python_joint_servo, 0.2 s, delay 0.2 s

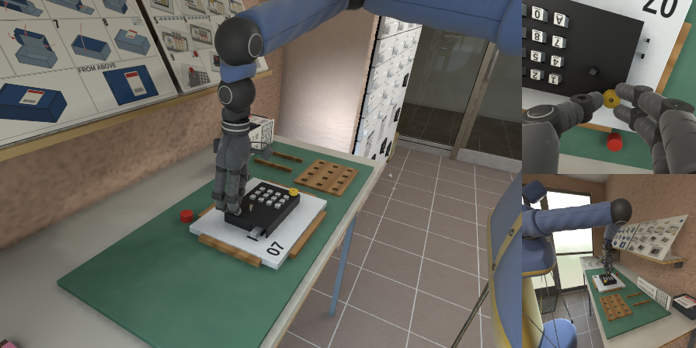R joints 99 30 -109 115 -73 0 73, 663 -90 82, 0 0 -100, -18 98 0, 13, tips 0 -18 176, 15 17 177, -15 17 177. Torso joints 715. Base. Camera 289 493 522, 41 -79 -46, -87 -49 6
arm.servo_j([1.723, 0.528, -1.907, 2.001, -1.281, 0.008, 1.271])
arm.gripper.move(0.013)
arm.move_thumb(0.000, -0.018, 0.176)
arm.move_index(0.015, 0.017, 0.177)
arm.move_middle(-0.015, 0.017, 0.177)
torso.move(0.715)
base.move(0.000, 0.000, 0.000)

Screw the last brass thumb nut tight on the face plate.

arm.servo_j([1.687, 0.535, -1.857, 1.995, -1.327, 0.000, 2.023])
arm.gripper.move(0.000)
arm.move_thumb(0.000, -0.012, 0.173)
arm.move_index(0.015, 0.014, 0.176)
arm.move_middle(-0.015, 0.014, 0.176)
